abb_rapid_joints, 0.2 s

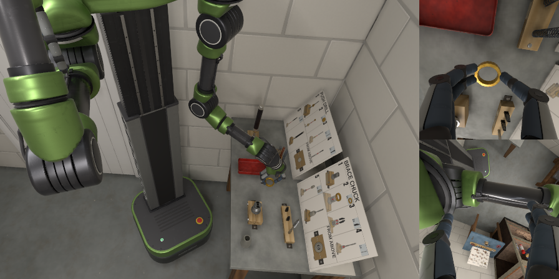R joints 13 92 124 8 105 -8, 213 -265 1705, 0 0 -100, 100 0 0, 126, tips 0 -75 146, 12 74 147, -12 74 147. L joints 29 -13 89 -28 -44 -133, 353 412 857, -1 -1 -100, 49 87 -2, 38, tips 0 27 144, 12 -28 146, -12 -29 146. Torso joints 835. Camera 796 -236 2034, -53 34 -78, 49 87 4
T_ROB_R: MoveAbsJ [12.6,91.9,123.8,8.4,104.9,-7.6], vmax, fine, tool0;
T_ROB_R: g_MoveTo 126.1;
T_ROB_R: Set_thumb [0.0,-74.8,145.6];
T_ROB_R: Set_index [11.5,73.6,146.7];
T_ROB_R: Set_middle [-11.5,73.6,146.7];
T_ROB_L: MoveAbsJ [29.0,-13.3,88.8,-28.3,-44.4,-133.5], vmax, fine, tool0;
T_ROB_L: g_MoveTo 38.4;
T_ROB_L: Set_thumb [0.0,27.2,144.2];
T_ROB_L: Set_index [11.5,-27.9,146.4];
T_ROB_L: Set_middle [-11.5,-28.8,146.5];
Set_torso [835.4];

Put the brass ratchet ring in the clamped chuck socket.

T_ROB_R: MoveAbsJ [12.6,91.9,123.7,8.3,104.9,-7.6], vmax, fine, tool0;
T_ROB_L: MoveAbsJ [19.3,-15.0,99.4,-27.4,-55.0,-132.5], vmax, fine, tool0;
T_ROB_L: g_MoveTo 23.4;
T_ROB_L: Set_thumb [0.0,1.9,135.1];
T_ROB_L: Set_index [11.5,-6.1,139.5];
T_ROB_L: Set_middle [-11.5,-6.9,139.6];
